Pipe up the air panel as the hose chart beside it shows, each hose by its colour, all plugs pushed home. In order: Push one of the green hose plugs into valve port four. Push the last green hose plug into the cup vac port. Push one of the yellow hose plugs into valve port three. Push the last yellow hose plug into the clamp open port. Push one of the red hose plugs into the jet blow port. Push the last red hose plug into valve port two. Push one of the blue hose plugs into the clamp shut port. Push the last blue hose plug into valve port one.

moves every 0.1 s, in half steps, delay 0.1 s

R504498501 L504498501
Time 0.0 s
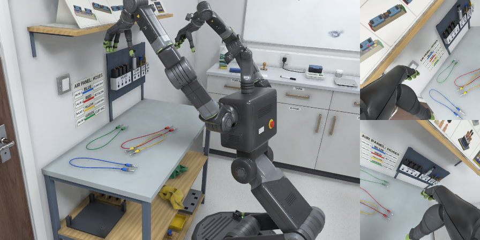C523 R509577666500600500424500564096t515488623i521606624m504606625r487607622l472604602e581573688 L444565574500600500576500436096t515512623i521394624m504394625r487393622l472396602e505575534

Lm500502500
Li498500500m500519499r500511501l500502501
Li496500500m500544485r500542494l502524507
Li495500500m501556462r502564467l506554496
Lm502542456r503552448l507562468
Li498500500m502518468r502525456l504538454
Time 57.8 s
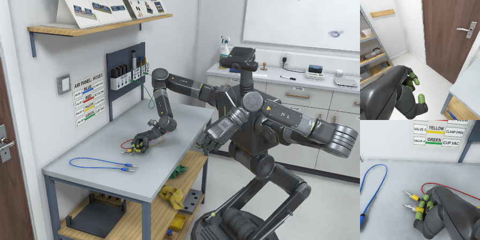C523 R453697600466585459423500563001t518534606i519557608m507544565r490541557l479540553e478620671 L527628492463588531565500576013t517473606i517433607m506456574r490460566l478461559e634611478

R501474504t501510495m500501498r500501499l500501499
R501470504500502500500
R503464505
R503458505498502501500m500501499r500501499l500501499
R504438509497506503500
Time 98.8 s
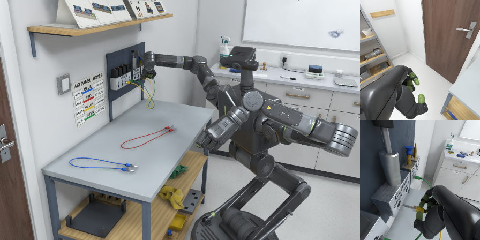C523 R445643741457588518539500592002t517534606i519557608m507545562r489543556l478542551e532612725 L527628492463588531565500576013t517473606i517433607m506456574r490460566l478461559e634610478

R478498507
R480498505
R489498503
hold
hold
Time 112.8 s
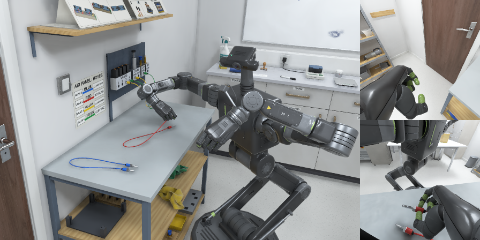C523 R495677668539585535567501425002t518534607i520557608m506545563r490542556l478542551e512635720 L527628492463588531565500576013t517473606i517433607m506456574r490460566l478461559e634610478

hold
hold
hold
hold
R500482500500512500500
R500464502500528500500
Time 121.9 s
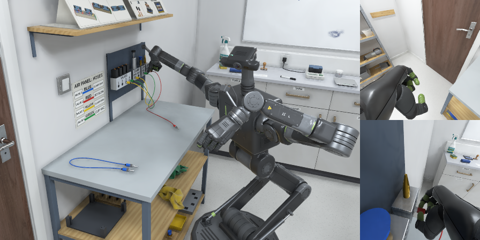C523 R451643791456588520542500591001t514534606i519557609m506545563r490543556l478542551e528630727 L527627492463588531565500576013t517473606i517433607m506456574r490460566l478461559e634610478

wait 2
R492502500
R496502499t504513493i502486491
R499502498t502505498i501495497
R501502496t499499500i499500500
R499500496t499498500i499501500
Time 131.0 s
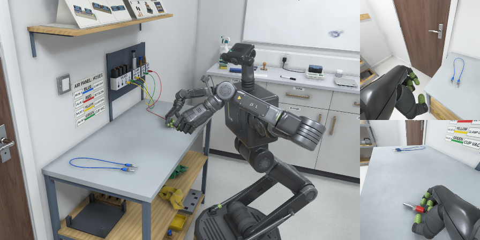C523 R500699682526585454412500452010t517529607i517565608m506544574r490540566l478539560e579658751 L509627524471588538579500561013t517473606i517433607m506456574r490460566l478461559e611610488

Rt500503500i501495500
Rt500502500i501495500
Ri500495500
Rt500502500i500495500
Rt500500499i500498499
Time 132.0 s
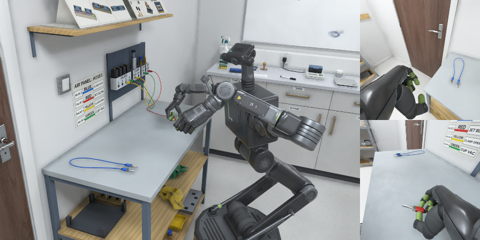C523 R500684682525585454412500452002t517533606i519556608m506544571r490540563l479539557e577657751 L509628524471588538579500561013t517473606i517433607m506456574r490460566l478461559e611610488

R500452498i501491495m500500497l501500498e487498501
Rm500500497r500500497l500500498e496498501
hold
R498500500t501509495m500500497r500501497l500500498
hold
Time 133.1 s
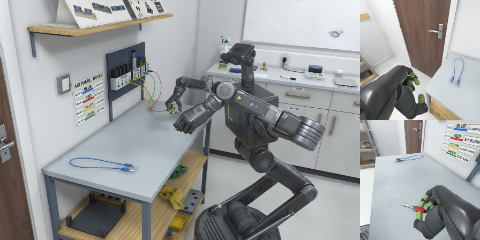C523 R499676682522585452409499457002t517534606i518557608m506544563r490542557l478541552e577657751 L509627524471588538579500561013t517473606i517433607m506456574r490460566l478461559e611610488

R477458509501552504500r500501499l500501499e516506496
R470456511501558504500
R466460512501558504500
R462464511501558504500
R462466511501558504500e474482506
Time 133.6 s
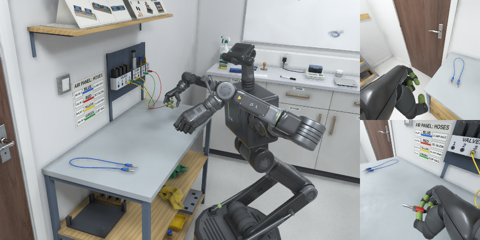C523 R492667685496586449400496501002t517534606i518557608m506545563r490542556l478542551e578655752 L510627524471588538579500561013t517473606i517433607m506456574r490460566l478461559e611610488

R462468511503556503500e459478508
R460468510503556503500e444472508
R458470510503558503500
R456470509503558503500
R456472511503560503500
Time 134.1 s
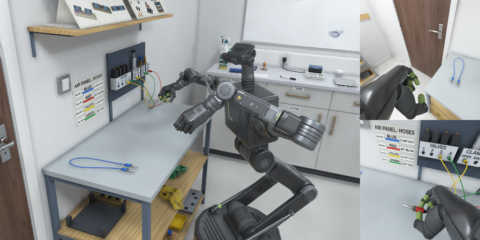C523 R481660688472586458411493545002t517534606i518556608m506545563r490542556l478542551e565648753 L509627524471588538579500561013t517473606i517433607m506456574r490460566l478461559e611610488

R452470510503562503500
R450470510503564503500
R448470509506564501500
R448470511506566501500
R448472511506566500500
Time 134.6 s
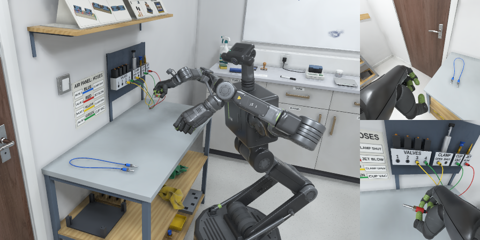C523 R469653691454587481445489583002t517534606i518556608m506545563r490542556l478542551e540631748 L509628524471588538579500561013t517473606i517433607m506456574r490460566l478461559e611610488

R445474513506566500500
R444478510505564497500e408422431
R444480510505564497500e425398423
R445476515506566500500e439384414
R445474515506566500500e446394406
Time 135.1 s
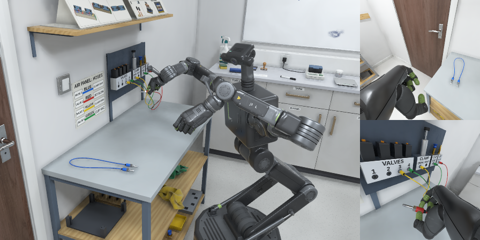C523 R455648694452587510494486599002t517534606i518556608m506545563r490542556l478542551e520611731 L509627524471588538579500561013t517473606i517433607m506456574r490460566l478461559e612610488

R442478516504566499500e446414397
R440480516505558497500e449442402
R437484519503550497500e451466409
R434488522502534499500e455488425
R434490524500518500500
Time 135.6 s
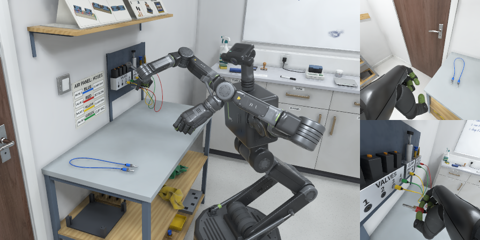C523 R441644699464587532537482591002t517534606i518556608m506545563r490542556l478542551e508598709 L509628524471588538579500561013t517473606i517433607m506456574r490460566l478461559e611610488

R449494520
R465496516
R483498510
R495498505501500502500
hold
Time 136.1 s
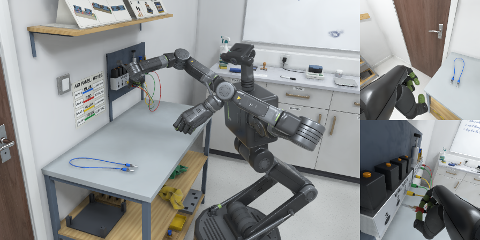C523 R432643702464587533540482590002t517534606i518556608m506545563r490542556l478542551e505599704 L509628524471588538579500561013t517473606i517433607m506456574r490460566l478461559e612610488

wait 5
R504496501
hold
hold
hold
R499498504498498500500
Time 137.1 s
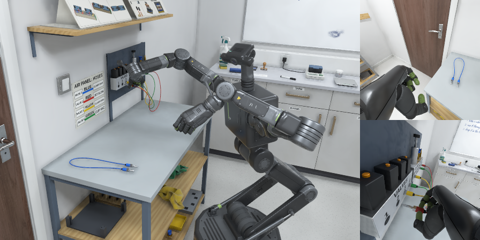C523 R433643702464587533540482590002t517534606i518556608m506545563r490542556l478542551e505599705 L509628524471588538579500561013t517473606i517433607m506456574r490460566l478461559e612610488

R494498507498496500500
R487498509
R483498510
R481498510
R481498510
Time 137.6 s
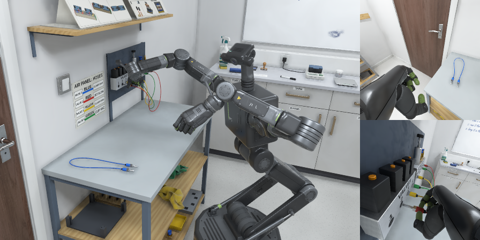C523 R429643704464587532538483591002t517534606i518556608m506545563r490542556l478542551e504600704 L509628524471588538579500561013t517473606i517433607m506456574r490460566l478461559e612610488

hold
R497496503
hold
hold
hold
R493498504t501513493i503486492
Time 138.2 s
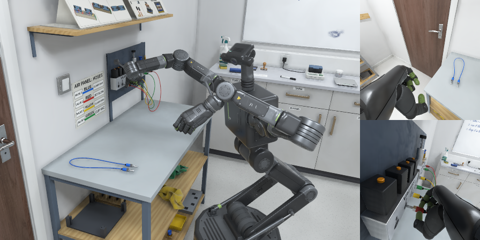C523 R428643704463587532538483591002t517534606i518556608m506545563r490542556l478542551e504600703 L509628524471588538579500561013t517473606i517433607m506456574r490460566l478461559e612610488

R483498508t501516491i504484490
R474498512t502517490i504483489r500501500
R470500513
R470500513
R469500515
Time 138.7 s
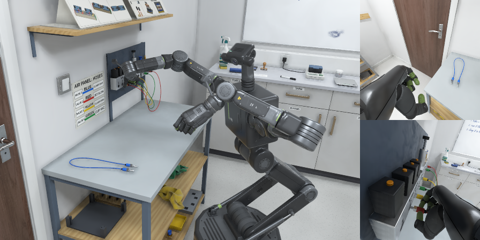C523 R424643705464587532538482591001t515534606i518557608m506545563r490543556l478542551e501602700 L510628523470588538579500561013t517473606i517433607m506456574r490460566l478461559e611610488

R476500512
hold
hold
hold
R494500507
R499500504t504513494i503486492
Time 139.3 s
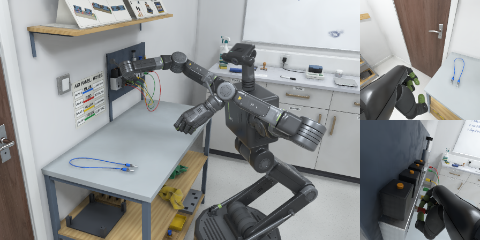C523 R422643706464587532538482591001t514535606i518557608m506545563r490543556l478542551e501603698 L510628523470588538579500561013t517473606i517433607m506456574r490460566l478461559e611610488

R501500502t501504498i501495498
R504500501t500499500i500501500
hold
R503500503499500498500t500497501i500502500
Rt500497501i500502500
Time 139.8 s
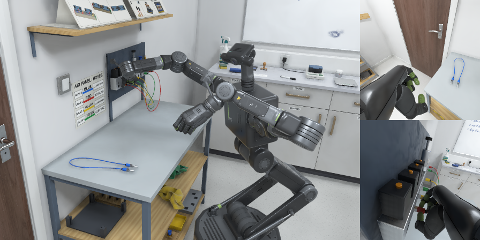C523 R422643706463587532538483591003t514533606i518559609m506545563r490543556l478542551e501602699 L509628524471588538579500561013t517473606i517433607m506456574r490460566l478461559e611610488

R508494500t500494501i499507499m500500502r500499501l500499501
R521480491t501492500i499509499m500499506r500500503e512480503
R538464481t502495500i499506499m500500506r500499505l500499504
R561450470t503499499m500500506r500497505l501497505
R582446463498500501500m500500506r500498506l501498506
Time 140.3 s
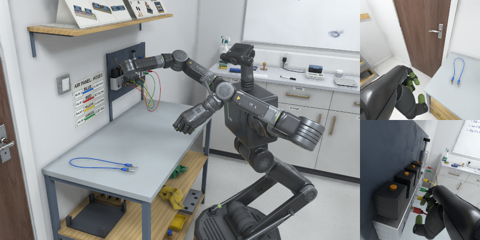C523 R426639704464588532538483591016t515525607i517567607m506544569r490542560l478541553e504598702 L509628524471588538579500561013t517473606i517433607m506456574r490460566l478461559e612610488

R606446457491500504500e559444542
R623452457482500508500r500501503l500501503e573434544
R619464462477500509500r500500502l501500502e577440545
R601478470477500509500e564464541
R558490482484502504500e537484526
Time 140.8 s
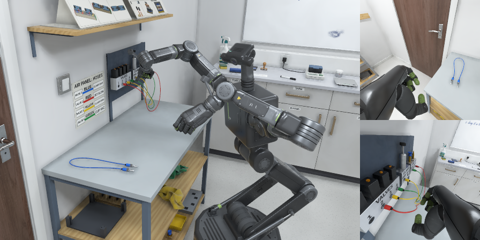C523 R451629694459588522538495592014t517526606i517567607m506544574r490541565l479539559e520586713 L509628524471588538579500561013t517473606i517433607m506456574r490460566l478461559e612610488

R524496494
hold
R500500500
hold
B503503504
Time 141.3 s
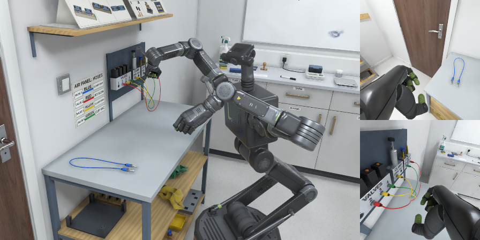C523 R456628692458589518539500592014t517526606i517567607m506544574r490540566l479539560e521585714 L509628524471588538579500561013t517473606i517433607m506456574r490460566l478461559e611610488

B511511514
B521523529
B530535543
B536541551
B537542551
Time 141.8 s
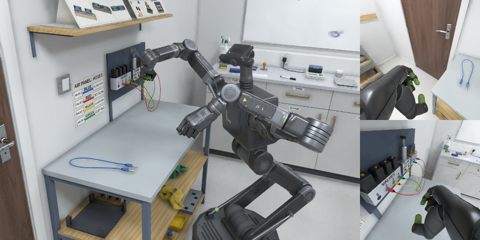C523 R445628667457589514530500595014t517526606i517567607m506544574r490540566l479539560e505585688 L513627504467588535573501568013t517473606i517433607m506456574r490460566l478461559e620611474

B532537545
B524528534
B513515519
hold
hold
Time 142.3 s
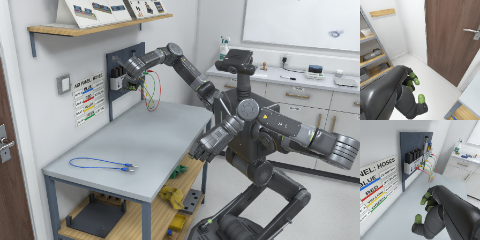C523 R433628628455589509519499598014t517526606i517567607m506544574r490540566l479539560e492585665 L521628475463587532565500576013t517473606i517433607m506456574r490460566l478461559e628610462

hold
hold
hold
hold
hold
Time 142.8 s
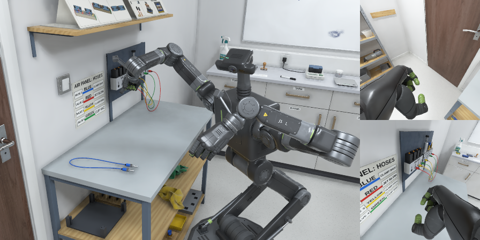C523 R433628630455589509519499598014t517526606i517567607m506544574r490540566l479539560e492585665 L520628476463588531565500576013t517473606i517433607m506456574r490460566l478461559e628610462

hold
R504484493500488500500
R506468477500472500500
R511448457500452502500
R514436444500440502500e514496518
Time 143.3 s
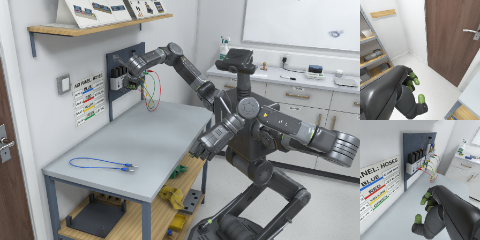C523 R433625627455589504508499600014t517526606i517567607m506544574r490540566l479539560e494584666 L520628476463588531565500576013t517473606i517433607m506456574r490460566l478461559e628610462

R517434432500432502500e512498518
R517440426500430502500
R517454418499430504500e502504509
R517464411499430504500e492514506
R517482409498430501500e489516503
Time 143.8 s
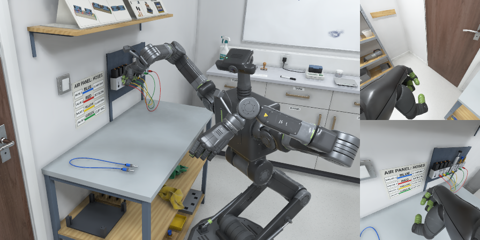C523 R438611609458588479454499589014t517526606i517567607m506544574r490540566l479539560e495584668 L520628476463588531565500576013t517473606i517433607m506456574r490460566l478461559e628610462

R515496409498430501500e486518505
R515512409498430501500e474532504
R515528411498430501500
R513546419496430501500
R511560426496430501500
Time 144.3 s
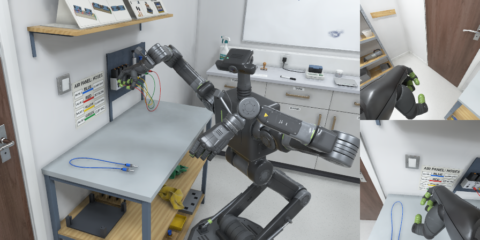C523 R442613586475588459414499550014t517526606i517567607m506544574r490540566l479539560e490591669 L520628476463588531565500576013t517473606i517433607m506456574r490460566l478461559e628610462

R509572434496430499500
R507580440498430500500
R505586450496430499500e480560522
R505588458496432499500e482558520
R502586468496436499500e485556519
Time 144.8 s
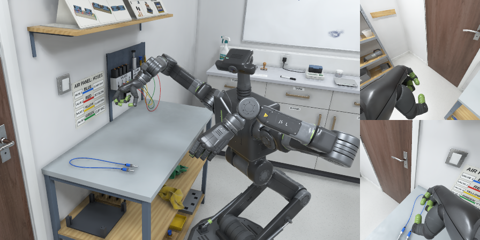C523 R445631571502587451400500496014t517526606i517567607m506544574r490540566l479539560e484604673 L520628476463588531565500576013t517473606i517433607m506456574r490460566l478461559e628610462

R501582473496442499500
R500578477496446499500
R501576480496448499500
R500570484498450500500
R499568487498452500500
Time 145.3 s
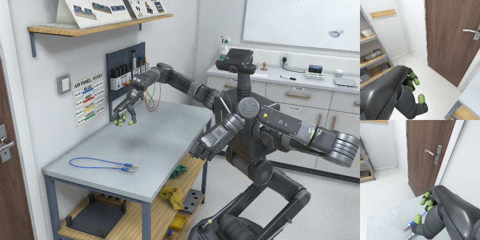C523 R446650564525586455413499451014t517526606i517567607m506544574r490540566l479539560e480616673 L520628476463588531565500576013t517473606i517433607m506456574r490460566l478461559e628610462

R499566487498454500500
R501566490498456500500
R501566490498454500500e478542472
R500566492498454500500
R500570492498450500500
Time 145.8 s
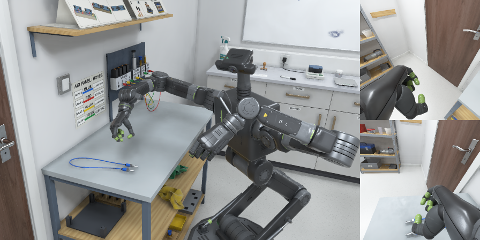C523 R447666562540585467437500422014t517526606i517567607m506544574r490540566l479539560e475626667 L520628476463588531565500576013t517473606i517433607m506456574r490460566l478461559e628610462

R500574492500450500500
R502580492500452500500
R501582494500456500500
R500570498500470500500e488538458
R500552500500484500500
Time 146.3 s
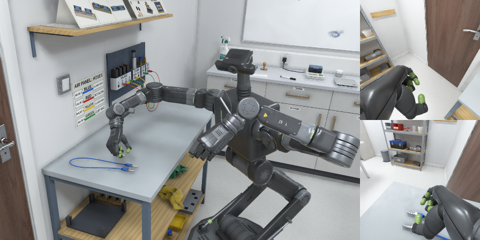C523 R447684560551585484471500404014t517526606i517567607m506544574r490540566l479539560e470639655 L520628476463588531565500576013t517473606i517433607m506456574r490460566l478461559e628610462

R502528500
hold
hold
R500496502
hold
R494502500
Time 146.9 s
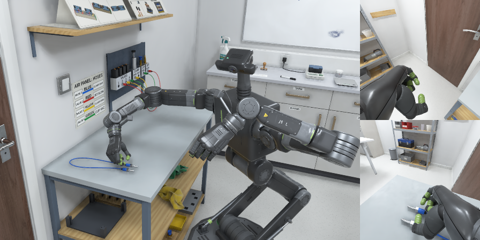C523 R447690560551585487475500403014t517526606i517567607m506544574r490540566l479539560e470640654 L520628476463588531565500576013t517473606i517433607m506456574r490460566l478461559e628610462

R483514494500498500500
R474526489
R474532489500496500500
R481532495
R492528498
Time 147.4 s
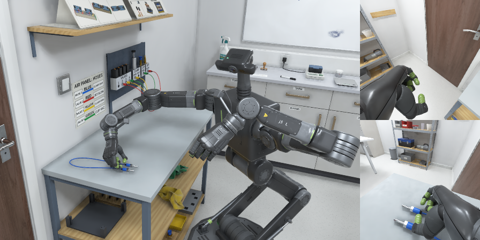C523 R442695558551585488476500403014t517526606i517567607m506544574r490540566l479539560e469644647 L520628476463588531565500576013t517473606i517433607m506456574r490460566l478461559e628610462

R506520500
R524510496
R528504495
R521502497
Rt500500501
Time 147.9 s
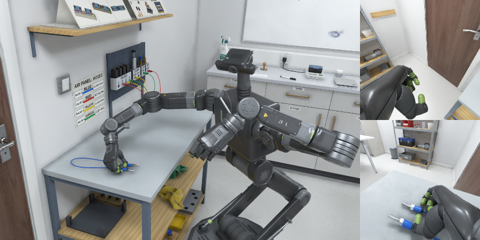C523 R445699557551585488476500403014t517526606i517567607m506544574r490540566l479539560e470646648 L520628476463588531565500576013t517473606i517433607m506456574r490460566l478461559e628610462

hold
hold
Rt500505500i501495500
hold
R502498500498500500500
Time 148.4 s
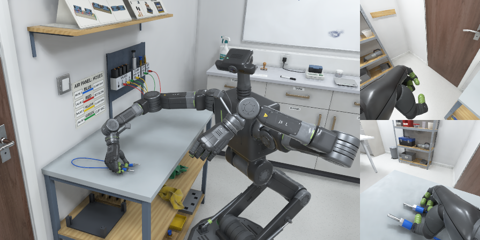C523 R446699557551585488476500403011t518528607i518565608m506544574r490540566l479539560e470646648 L520628476463588531565500576013t517473606i517433607m506456574r490460566l478461559e628610462

Ri500495500
Rt499502500
Rt499502500i500495501
Rt500503500i501495500
Rt500504500i501495500
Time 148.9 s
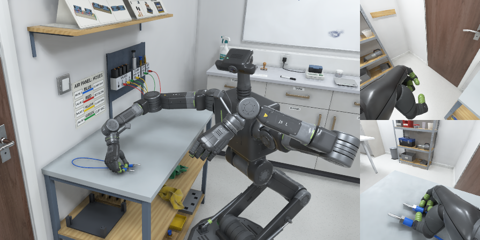C523 R446699557552585487476500403004t518532607i518559608m506544574r490540566l479539560e470646648 L520628476463588531565500576013t517473606i517433607m506456574r490460566l478461559e628610462

Rt500502499i500498499
Rt500506497i501494497m500500498r500500498l500501498
Rt501510495i502491495m500500497r500500497l500500497
Rt501510495i502490494m500500497
Rt501510495m500500497r500500497l501500497
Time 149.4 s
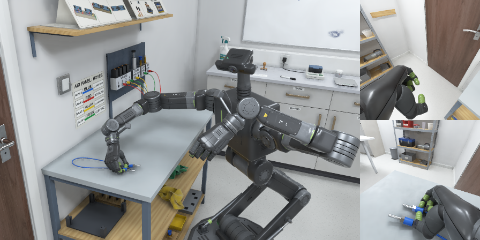C523 R446699557552585487476500403002t518533606i519557608m506544571r490540564l479539557e470646649 L520628476463588531565500576013t517473606i517433607m506456574r490460566l478461559e628610462

Ri501490494m500500497r500500497
Rm500500497l501501498
R500496502m500500497r500500497l500500498
R500490502
R500478502m500500497r500501497l500500498e498484500
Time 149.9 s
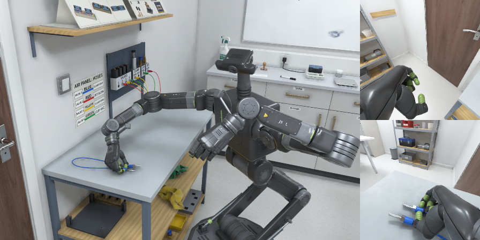C523 R446699557552585487476500403002t518534606i518557608m507544567r490540560l479540554e470646649 L520628476463588531565500576013t517473606i517433607m506456574r490460566l478461559e628610462

R502466500
R502454500m500500497l500501498
R502444500m500501498r499501498
R501430502
R501412502
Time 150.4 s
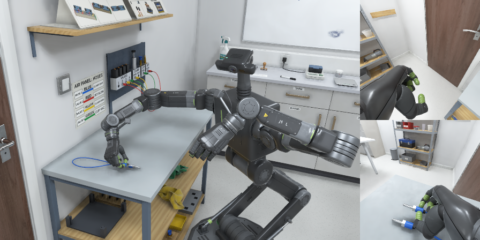C523 R446689557552585487476500403002t518534606i518557608m507545563r490542557l479540551e469640650 L520628476463588531565500576013t517473606i517433607m506456574r490460566l478461559e628610462

R501420502r500502499l500501499e499460504
R501450502
hold
hold
hold
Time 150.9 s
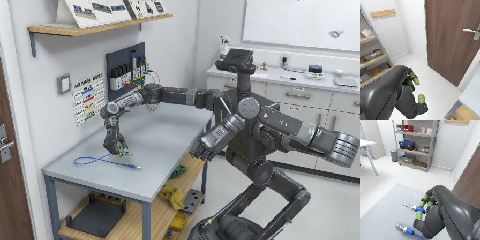C523 R446678557552585487476500403002t518534606i518557608m507545563r490543556l478541550e469635651 L520628476463588531565500576013t517473606i517433607m506456574r490460566l478461559e628610462

hold
hold
hold
hold
hold
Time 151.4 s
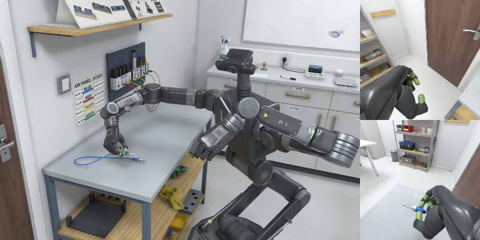C523 R446678557552585487476500403002t518534606i518557608m507545563r490543555l478541550e469635650 L520628476463588531565500576013t517473606i517433607m506456574r490460566l478461559e628610462

hold
hold
hold
hold
hold
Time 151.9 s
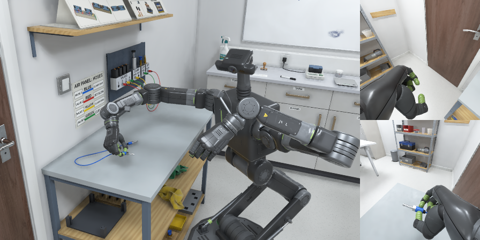C523 R446678557552585487476500403002t518534606i518557608m507545563r490543555l478541550e469635650 L520628476463588531565500576013t517473606i517433607m506456574r490460566l478461559e628610462

hold
hold
R504486524500512500500
R508472550502526500500
R514460590502546500500
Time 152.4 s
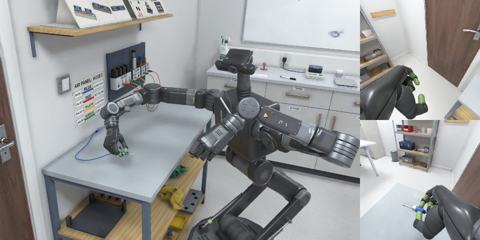C523 R446677559551585485472500404002t518534606i518557608m507545563r490543556l478541550e471634657 L520628476463588531565500576013t517473606i517433607m506456574r490460566l478461559e628610462

R520458617502558499500
R523460636502566499500
R524464638502566499500
R525468636503566497500
R523470634503566495500
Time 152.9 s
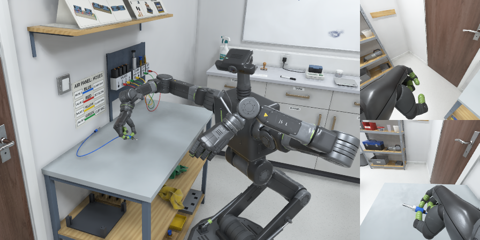C523 R449668587539585465430502428002t518534606i518557608m507545563r490543556l478541550e491631691 L520627476463588531565500576013t517473606i517433607m506456574r490460566l478461559e628610462

R523470636503568497500
R522472638503568497500
R524472640503568495500
R522474640503568495500e612548547 Le500500500
R520474637503568495500
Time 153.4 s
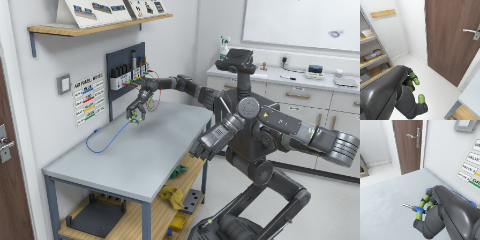C523 R453661619517585450403505476002t518534606i518557608m507545563r490543556l478541550e519639711 L520627476463588531565500576013t517473606i517433607m506456574r490460566l478461559e628610462

R520476637503568495500
R520476637501568494500
R519478637501568494500e580532510
R519478637501568494500e567528505
R517476636501568494500e555520502
